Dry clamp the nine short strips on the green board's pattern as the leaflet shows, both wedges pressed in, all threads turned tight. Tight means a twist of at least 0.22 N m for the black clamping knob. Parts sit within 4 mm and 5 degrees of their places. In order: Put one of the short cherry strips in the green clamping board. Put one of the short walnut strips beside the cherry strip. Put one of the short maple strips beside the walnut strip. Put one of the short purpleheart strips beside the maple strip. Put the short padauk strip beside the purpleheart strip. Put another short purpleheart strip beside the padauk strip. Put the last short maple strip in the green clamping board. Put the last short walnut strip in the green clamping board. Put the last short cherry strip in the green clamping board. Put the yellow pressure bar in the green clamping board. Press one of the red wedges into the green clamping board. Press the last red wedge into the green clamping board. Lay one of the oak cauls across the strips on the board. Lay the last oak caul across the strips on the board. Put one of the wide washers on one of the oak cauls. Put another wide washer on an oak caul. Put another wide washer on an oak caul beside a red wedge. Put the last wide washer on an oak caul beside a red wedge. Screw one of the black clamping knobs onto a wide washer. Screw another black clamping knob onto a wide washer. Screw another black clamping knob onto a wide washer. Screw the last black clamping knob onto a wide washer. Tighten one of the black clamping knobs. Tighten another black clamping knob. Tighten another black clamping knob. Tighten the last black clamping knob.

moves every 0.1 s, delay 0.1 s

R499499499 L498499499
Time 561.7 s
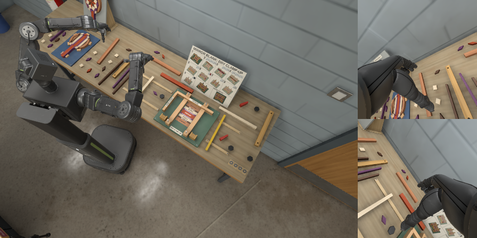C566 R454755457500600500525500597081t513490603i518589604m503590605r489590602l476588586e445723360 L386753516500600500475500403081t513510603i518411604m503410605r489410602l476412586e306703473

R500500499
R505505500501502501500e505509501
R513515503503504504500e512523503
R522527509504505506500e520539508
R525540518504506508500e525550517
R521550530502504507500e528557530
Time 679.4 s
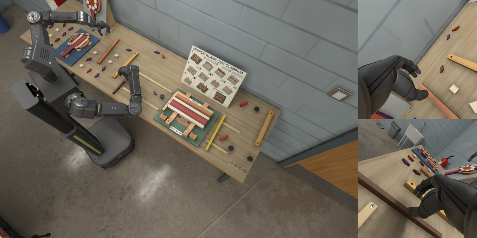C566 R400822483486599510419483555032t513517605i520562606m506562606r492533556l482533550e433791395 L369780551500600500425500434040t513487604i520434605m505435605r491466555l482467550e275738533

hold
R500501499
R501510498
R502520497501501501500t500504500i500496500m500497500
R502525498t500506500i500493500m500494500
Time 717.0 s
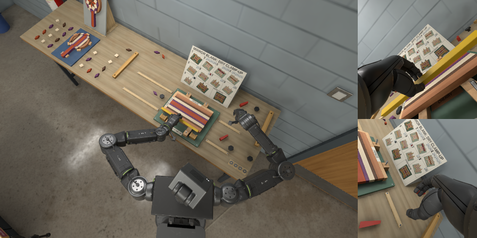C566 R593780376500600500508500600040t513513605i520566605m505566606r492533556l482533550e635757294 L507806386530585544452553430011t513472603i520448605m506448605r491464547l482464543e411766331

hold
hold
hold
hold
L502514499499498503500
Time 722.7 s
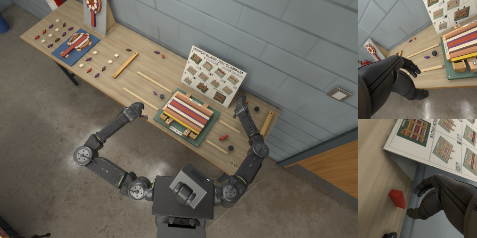C566 R622821426565571527462500592037t513514605i520564605m505564606r492533555l482533550e614772320 L448780387500600500492500400040t513487605i520434605m506435605r492466555l482467550e392744310

R499524500500498500500t500505500i500496501m500494500
R499527500
R499524499t500505500i500495500m500494500
R499519498t500505500i500494500m500496500
R499512498t500505500
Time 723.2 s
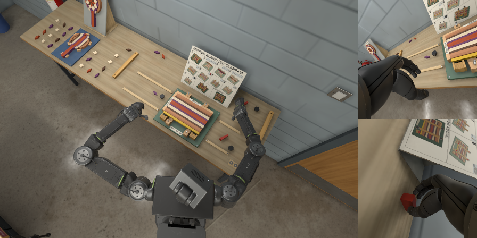C566 R622830426565571528460500592026t513519605i520559606m505557606r492533555l482533550e611776321 L448780387500600500492500400040t513487605i520434605m506435605r492466555l482467550e392744310

R500506498t500503499i500498499m500497499
Rt501508498i500496498m500496498r500501499l500500499
Rt500501500i500499500m500500499r500501500l500500501
Rt500502501i500498501m500496501r500500501l500500501
Rt499497501i500503501m500497501
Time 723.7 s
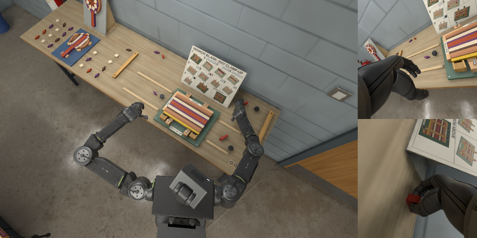C566 R622833426565571528460500592017t513525604i520554605m505553605r492534555l482533550e610778322 L448780387500600500492500400040t513487605i520434605m506435605r492466555l482467550e392744310

Rm500496500
Rt500504499i500497499m500499499
Rt501511497i499493498m500497498r500500498l500500498
Rt501516495i499491498m500495497
Rt501515496i499493498m500493497r500500497l501500498
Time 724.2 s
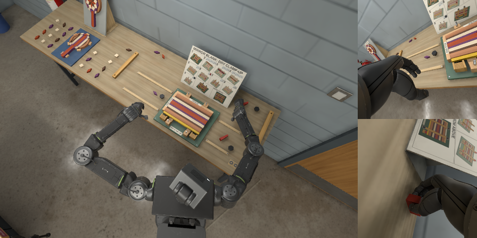C566 R622833426565571528460500592014t513526604i520553605m505551605r492534555l482533549e610778322 L448780387500600500492500400040t513487605i520434605m506435605r492466555l482467550e392744310

Rt501513496i499493498l501501498
Rm499493497r500500498
Rt501513496r500500498l500500498
Rr500500498l500500498
hold
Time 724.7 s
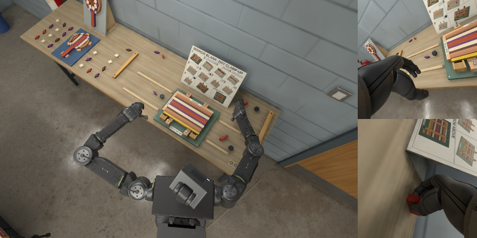C566 R622833426565571528460500592013t513526604i520552605m505551605r492534551l482534546e610778322 L448780387500600500492500400040t513487605i520434605m506435605r492466555l482467550e392744310

Rr500500498l500500498
hold
R501499498
Rr500501498l500501499
hold
R500499499
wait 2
R500480499t500513496r500501499l500501499
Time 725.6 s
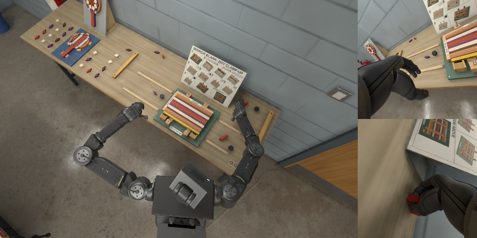C566 R622833426565571528460500592013t513526604i520552605m505551605r492534548l482535544e610778322 L448780387500600500492500400040t513487605i520434605m506435605r492466555l482467550e392744310

R500462498e511480498
R500448498e514473497
R500446498
R500445498
R500444499
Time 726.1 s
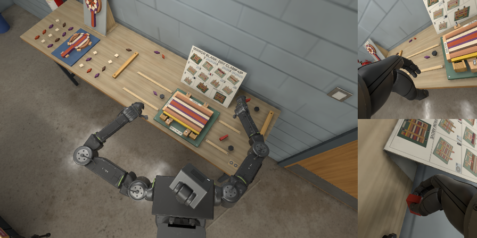C566 R622816426565571528460500592012t512526604i520552605m505551605r492535547l482536543e616768320 L448780387500600500492500400040t513487605i520434605m506435605r492466555l482467550e392743310

R499440499
R497439499500501501500
R485445498501503506500
R472457498502505512500
R461473498502508517500e492490508
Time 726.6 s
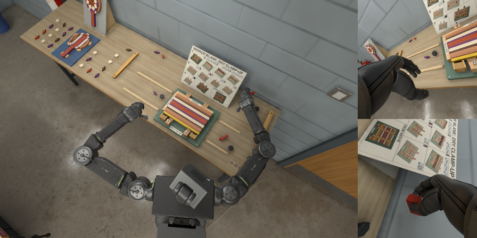C566 R619792426563573528462498592012t512526604i520552605m505551605r492535547l482536543e617759320 L448780387500600500492500400040t513487605i520434605m506435605r492466555l482467550e392743310

R455486498502509519500e490493510
R452495498503509520500
R452498498503509521500
R452498497503509521500
R453498497502510521500
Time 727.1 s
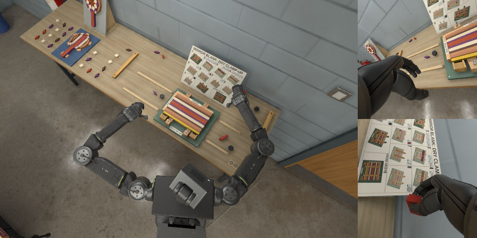C566 R601787425545586524475486596012t512526604i520552605m505551605r492535547l482536543e615758322 L448780387500600500492500400040t513487605i520434605m506435605r492466555l482467550e392743310

R453499497502510521500
R453499497503509521500
R453499497503509521500
R453499497503509521500
R453499497502509520500e484506510
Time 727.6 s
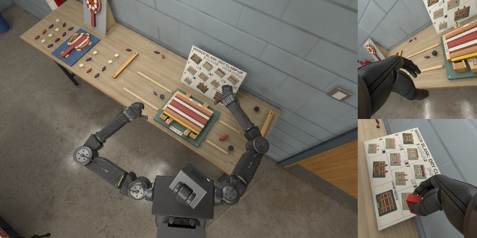C566 R579787425519595523495477597012t512526604i520552605m505551605r492535547l482536543e610761326 L448780387500600500492500400040t513487605i520434605m506435605r492466555l482467550e392743310

R453499497503509520500e484506510
R453500497503509521500
R453501496503509521500
R453501496503509521500
R453503496502510521500
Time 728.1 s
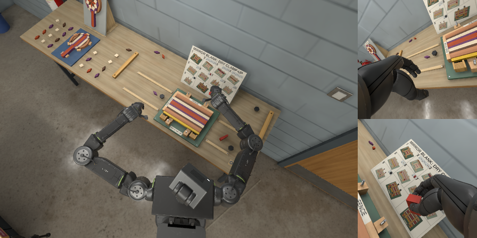C566 R558787424493596526516475596012t512526604i520552605m505551605r492535547l482536543e603765330 L448780387500600500492500400040t513487605i520434605m506435605r492466555l482467550e392744310

R453505497503510521500
R453508497503509521500
R453509497503509521500e476517506
R453511496503509521500
R453512496503509520500
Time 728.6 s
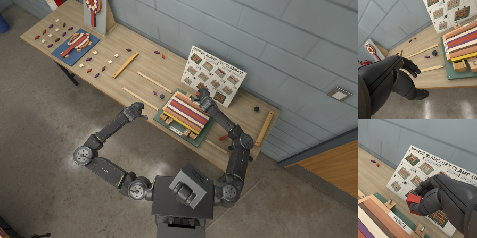C566 R536790423467589533536480591012t512526604i520552605m505551605r492535547l482536543e594772333 L448780387500600500492500400040t513487605i520434605m506435605r492466555l482467550e392743310

R453513496503509520500
R453513496503510521500
R455513496503509520500e468521501
R469509496502506514500
R485504497501503507500
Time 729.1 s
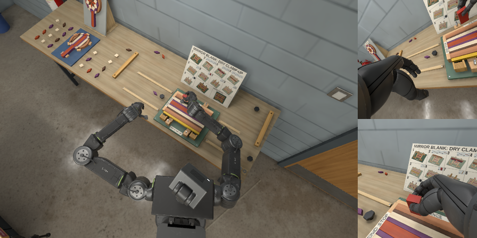C566 R515795423448574542554490584012t512526604i520552605m505551605r492535547l482536543e581782334 L448780387500600500492500400040t513487605i520434605m506435605r492466555l482467550e392743310

hold
L502499498
hold
Rt502513496i499493498r499501500
hold
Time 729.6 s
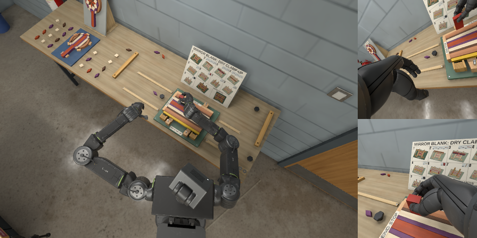C566 R511796422444570544556493582012t512526604i520552605m505551605r492535547l482536543e578783334 L448780387500600500492500400040t513487605i520434605m506435605r492466555l482467550e392743310

R501500499
R502500499
hold
R502499499
hold
hold
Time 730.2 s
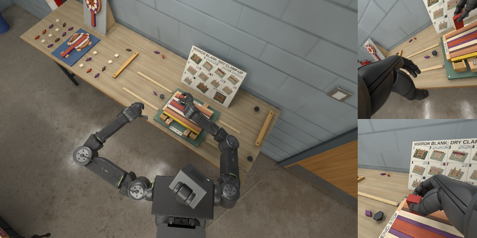C566 R511796423444570544556493582012t512526604i519552605m505551605r491536547l481536543e578783334 L448780387500600500492500400040t513487605i520434605m506435605r492466555l482467550e392743310

B497503500
B490512500
B481524499
B472534499
B466540499
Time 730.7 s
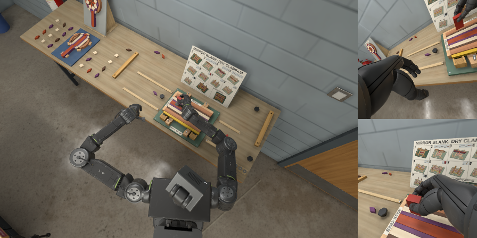C566 R505797418444570544557494582012t512526604i519552605m505551605r491536547l481536543e573783331 L442780383500600499492499400040t513487605i520434605m506435605r492466555l482467550e387743306

B465542499
B468540499
B474533499
B482522499
hold
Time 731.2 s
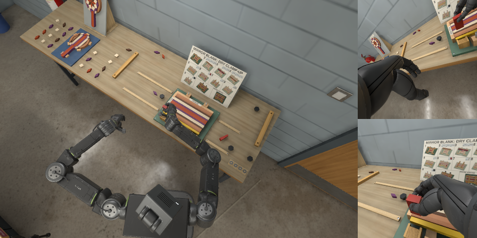C566 R482796402445571544557493582012t512526604i519552605m505551605r491536547l481536543e549783314 L418780367501600500491500400040t513487605i520434605m506435605r492466555l482467550e364743291

hold
hold
hold
hold
hold
